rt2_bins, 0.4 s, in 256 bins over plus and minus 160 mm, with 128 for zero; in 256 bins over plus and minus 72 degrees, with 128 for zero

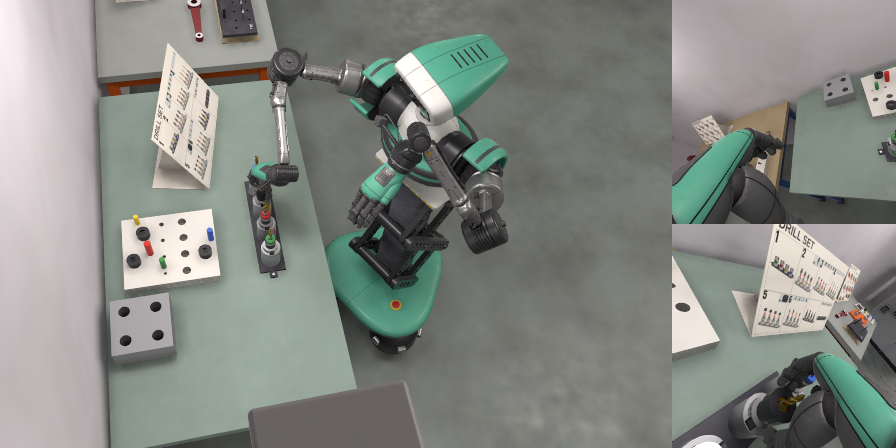R 454 -264 143, -1 0 -100, -6 -100 0, 52, tips 15 13 125, 24 80 126, 6 80 126, -10 41 66, -22 39 60. L 438 154 539, 0 0 -100, -100 0 0, 96, tips 15 12 123, 21 -106 124, 4 -106 125, -13 -107 122, -28 -104 102. Base. Camera 1145 668 1834, -40 -34 -85, -74 67 8

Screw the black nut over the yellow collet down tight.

0 127 128 128 129 128 213 117 128 128 128 128 128 128 128 128 128 128 128 128 128 128 128 128 128 128 128 128 128 0 128 128 128 128 128 128 128 128 128 128 128 128 128 128 128 128 128 128
